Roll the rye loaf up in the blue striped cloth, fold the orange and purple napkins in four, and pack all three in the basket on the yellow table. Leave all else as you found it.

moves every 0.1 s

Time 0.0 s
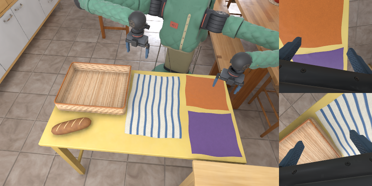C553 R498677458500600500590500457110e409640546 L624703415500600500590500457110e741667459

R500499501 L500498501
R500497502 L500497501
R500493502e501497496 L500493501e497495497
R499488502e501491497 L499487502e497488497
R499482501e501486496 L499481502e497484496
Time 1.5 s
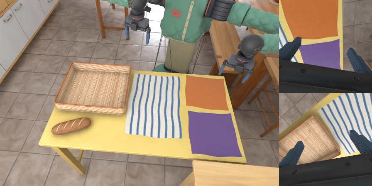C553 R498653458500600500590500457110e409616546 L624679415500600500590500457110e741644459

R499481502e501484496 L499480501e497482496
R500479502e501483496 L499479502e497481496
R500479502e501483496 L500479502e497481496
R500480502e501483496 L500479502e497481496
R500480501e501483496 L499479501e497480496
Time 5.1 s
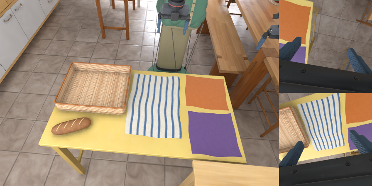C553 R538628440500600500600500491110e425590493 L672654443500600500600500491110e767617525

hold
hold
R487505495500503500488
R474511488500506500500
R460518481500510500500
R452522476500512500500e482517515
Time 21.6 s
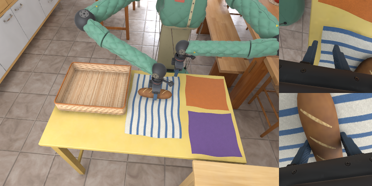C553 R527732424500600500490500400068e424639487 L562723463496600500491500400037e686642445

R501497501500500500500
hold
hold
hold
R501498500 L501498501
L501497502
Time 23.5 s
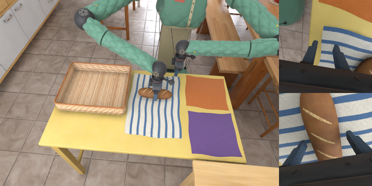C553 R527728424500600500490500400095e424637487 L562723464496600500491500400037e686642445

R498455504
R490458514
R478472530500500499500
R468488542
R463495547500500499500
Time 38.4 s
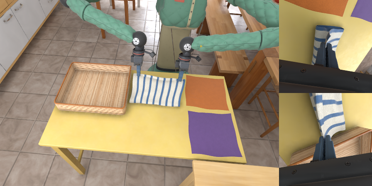C553 R500705442500592462492462408002e396627528 L562707433493593463491462408002e688626445

R504533530494500501500 L504530527493500501500
R504533526494500501500 L504531525494500501500
R504534526494500501500e499517505 L504531524494500501500
R503532525495500501500 L504529522495500500500
R503526522495500500500 L503524519495500500500e492521499
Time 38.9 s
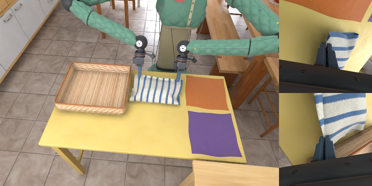C553 R501723456499588452492452412002e394636533 L564724446492588453492452413002e685640445

R502517515 L502516514e493513499
R502508508 L502507507
hold
hold
hold
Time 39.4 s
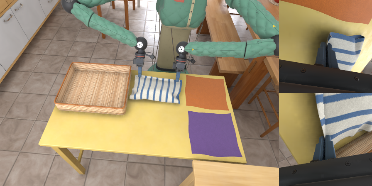C553 R502728460499587450492450414002e393639534 L564728450492587451492450414002e684643444

R500498501499500501500
R500498501499500501535 L500498501499500500534
hold
R501498502 L501499502
L502498502
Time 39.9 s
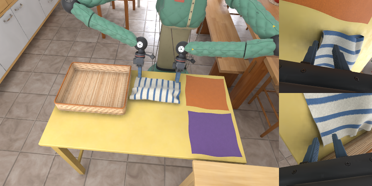C553 R501728460499586450492450414037e393640535 L564728450492586450492450414037e683643444

R502496503 L502497503
R502488508502500500500 L501492506501500500500
R502479512505500499500 L501486509504500500500
R502469515512500499500 L502474513508500500500
R504462514519500498500 L504465516513500499500e509478501
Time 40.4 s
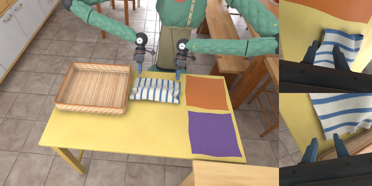C553 R502720464499590457492457410037e392636537 L564722454492589455492455411036e685640445

R515464505522501498500 L507463511520500497500e514472502
R528473495521501498500e518481452 L512467504524500497500
R544487485515500498500e529490436 L528481492519501498500
R555496479509501499500e537497428 L545493482511501499500
R560503479505501500500e544505428 L554502479507501500500
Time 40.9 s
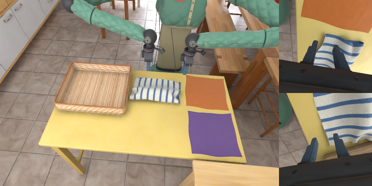C553 R519710461502599486490486401037e404628512 L576710453495599485490485402036e701629451

R560502478504501500500e545505434 L555502479505501500500
R559502478504501499500e547506440 L554501480504501499500
R559503478504501499500e549508444 L554503479504501499500
R558503478503501499500e553508448 L554504479505501499500
R560503477503501499500 L555504478505501499500
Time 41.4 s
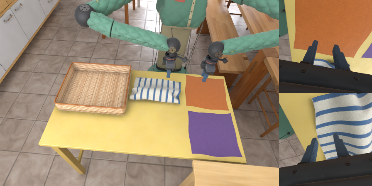C553 R550712449502600494488494401037e430630481 L605712441495600494487494401036e728627468

R559504477503501499500 L554506479504501499500
R557506479503500499500 L551508480503501499500
R549515483503500499500e551517469 L544517484502500499500
R539524487e542518477 L534524489501500499500
R529527491 L525525493
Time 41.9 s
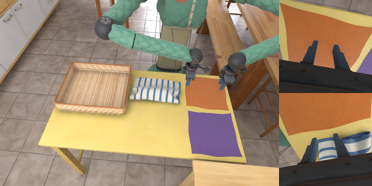C553 R579719439503600500487500401037e457637463 L631720432496600500486500401036e742630483

R520523494 L517520495e503508504
R509513498 L509511498e500502500
R502505501 Le497501497
L499498501
hold
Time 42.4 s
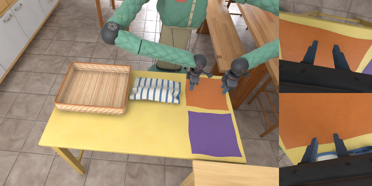C553 R585726437503600500487500401037e463641461 L636726430497600500486500401036e744631485

hold
hold
L498498501
R498498500 L497498500
hold
R498499501
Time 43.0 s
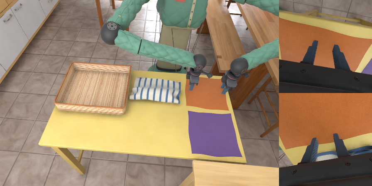C553 R585726437503600499487500401037e462641461 L635726430497600500486500401036e744631485

hold
hold
R500505501 L499506501
R500512500 L499513501
R500514500 L499515501
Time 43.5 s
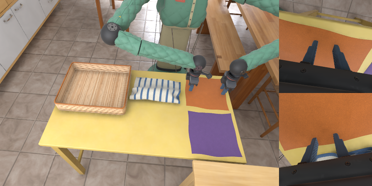C553 R585728437503600499487500401037e463643461 L635728430497600500486500401036e743633484

R500511501 L499511501
R500509502 L499509502
R500506501 L500506502
R499503501 L500503501
R499502501500501500497
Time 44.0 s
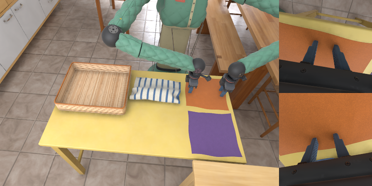C553 R585733437503600499487500401037e464645461 L635734430497600500486500401036e743635484

R499502501500501500490
R499502500500500500505
R499502500500500500509
hold
hold
hold
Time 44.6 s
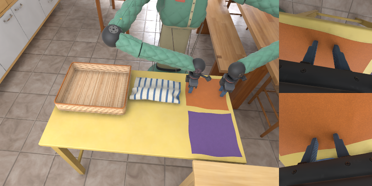C553 R585733437503600500486500401037e464646461 L635734430497600500486500401036e742635483

R499501502500500499490 L500502502500500500490
R499501503500500499490 L500502503500500500490
R499502504500500500490 L500502504500500500490
R500502505500500500490 L500502505500500500490
R500502505500500500490 L500502506500500500490
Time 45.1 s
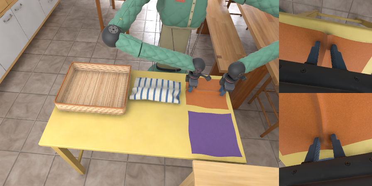C553 R585733437503600499486500401027e464646461 L635734431497600500486500401026e743635484

R500502505500500500490 L500502506500500500490
R499502505500500500491 L500502505500500500492
R499501504500500500494 L501501504500500500492
R499500503 L500500503
R499497502 L500498502500500500495
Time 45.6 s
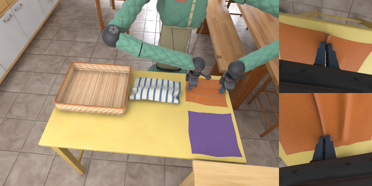C553 R585733439503600499486500401004e464646461 L635734432497600500486499401005e743635485

R499493502 L500494502
R499490501500500499495 L500490502
R499492501 L499491502
L499495501
hold
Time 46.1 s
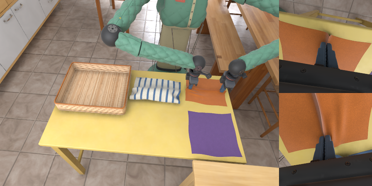C553 R585731439504600499486500401002e463645461 L635731433497600500486499401002e744634485

hold
R499486503 L500486503500500500500e500493499
R500472506 L500472506
R501460512 L501460511
R501456517e499477498 L502455516
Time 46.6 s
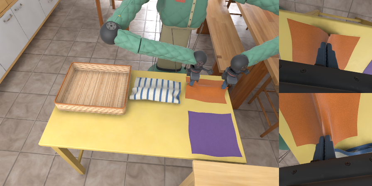C553 R585721441504600499486500401002e462640461 L635721435496600500486499401002e746630488

R502451520 L503452520
R502456519501500501500 L503456519501500500500
R500471507505500500500 L501470507505500499500
R498488491509500499500 L498487492509500498500e487494484
R494509476511500498500 L495507477511500498500e477499472
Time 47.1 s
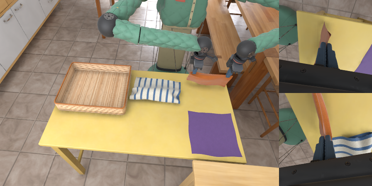C553 R586703446504600505486506401002e460631461 L636704440497600506486506401002e748624490

R493522470511500498500 L494521470511500498500
R494526469511500498500 L494526469512500498500
R495525470511500499500 L495525470511500498500
R494524470511500499500 L495523470511500498500
R494523471511500498500 L495521471511500498500e465513468
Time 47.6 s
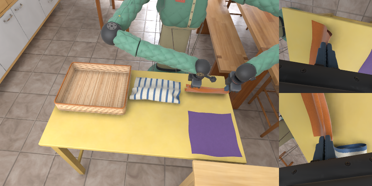C553 R584717429507596527487528405002e464642460 L634717422500596528487528405002e735629475

R494522471511500498500 L494521471511500498500e464513469
R494522472511500498500 L494521471510500497500e461515469
R495520475510500499500 L495520474509500498500
R496514479507500499500 L496514479507500499500
R498507489504500499500 L499507489504500499500
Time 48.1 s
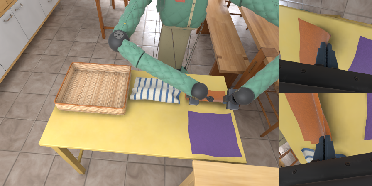C553 R582728414509589545488546412002e473652458 L632728408502589546488546412002e720635463

hold
hold
L499498501
L499499500
R499500500500500501535 L499499500500500500535
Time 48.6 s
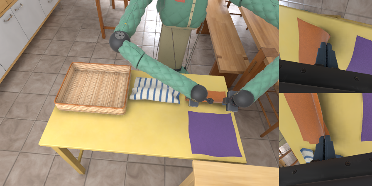C553 R582728414510588546488547412002e473652458 L631728407502588547488546412002e719635462

R499499499 L500499500
R499498499500500500500 L500498500
R499497500 L499497500
R499496499 L499496499
R498489495498500500500 L499491496499500500500
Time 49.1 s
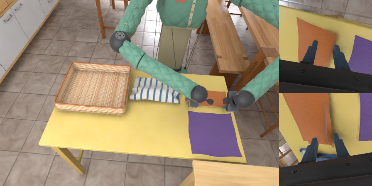C553 R581728412510588546488547413037e474652458 L632728406502588547488546412037e719635462

R499482492495501501500 L498484492497501500500
R502475496491507501500 L495477489493506504500
R506473504487514501500 L491473488491512508500e498491498
R510479514485520501500 L489477491490517510500e499494499
R513488523485522501500 L488484495490520512500
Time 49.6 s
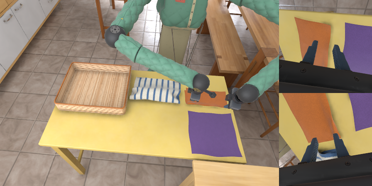C553 R584717413515595527471530409037e467644459 L629718400500594535470534411037e720630462

R514492526485524501500 L489490497491522513500
R515493526485524501500 L489492498492523513500
R515494525486525501500 L488493500493523512500e501505501
R514495523487525500500 L486494502494523512500e498506499
R515498520488526500500 L485497505495524511500e497508498
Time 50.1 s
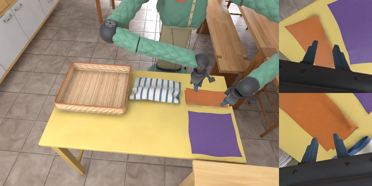C553 R591715425518598496436509424037e462637461 L624714399491597524434512426037e724632465

R515501516489526500500e516503492 L485500508497525509500e491509495
R516505512490527500500 L485505511501526506500e485513490
R517504507491527499500 L484507513504526504500e479512486
R517510506493527499500 L484511517506526503500e476511484
R517511504493527499500 L484510517506526502500
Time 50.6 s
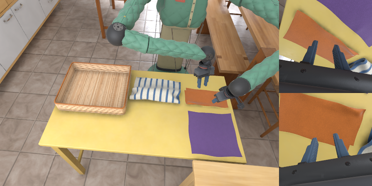C553 R601718431509595469406498467037e473641457 L615718405492595531405501470037e718635461

R517510503493527499500 L484509517506526501500
R517509503493526498500 L485510516506525501500
R515509503494523498500 L487509514505522501500
R510507502496518499500 L490506510504516501500e481506490
R505503502498510500500 L495502506502509500500
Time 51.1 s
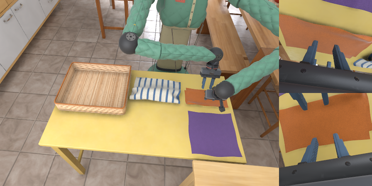C553 R609723432495591459401500511037e488651454 L608723412504591541401500511037e708639455

R502500501499503500500
R499499501
L499498501
hold
hold
R498506499500499500528 L499507499500499500528
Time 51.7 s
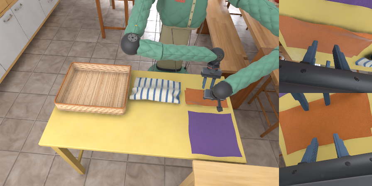C553 R609724432494591458401500514037e489652454 L607724412506591542401500514037e707639455

R497514498500498500500 L499515497500498500500
R497517498e499509502 L499517496500498500500
R498514498500499500500e501506501 L500514497500498500500
R499511499499499500500 L500511499
R499507501 L499507500
